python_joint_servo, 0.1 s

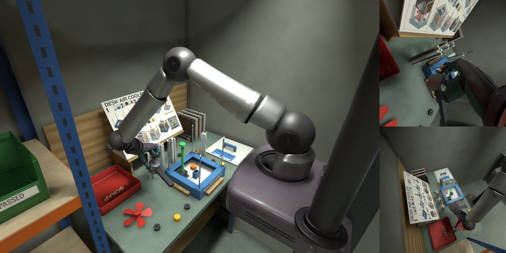R joints -12 66 13 76 121 -73 -66, 563 46 168, -31 -22 -92, 43 -90 7, 45, tips 16 16 124, 23 76 126, 6 76 125, -10 41 57, -21 40 52. Torso joints 922. Base. Camera -20 521 735, 55 -70 -46, -78 -63 1
arm.servo_j([-0.206, 1.156, 0.235, 1.329, 2.111, -1.270, -1.154])
arm.gripper.move(0.045)
arm.move_thumb(0.016, 0.016, 0.124)
arm.move_index(0.023, 0.076, 0.126)
arm.move_middle(0.006, 0.076, 0.125)
arm.move_ring(-0.010, 0.041, 0.057)
arm.move_little(-0.021, 0.040, 0.052)
torso.move(0.922)
base.move(0.000, 0.000, 0.000)

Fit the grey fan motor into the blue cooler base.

arm.servo_j([-0.231, 0.849, 0.138, 1.711, 1.943, -1.086, -0.812])
arm.gripper.move(0.030)
arm.move_thumb(0.018, 0.053, 0.113)
arm.move_index(0.022, 0.056, 0.121)
arm.move_middle(0.005, 0.058, 0.119)
arm.move_ring(-0.010, 0.042, 0.057)
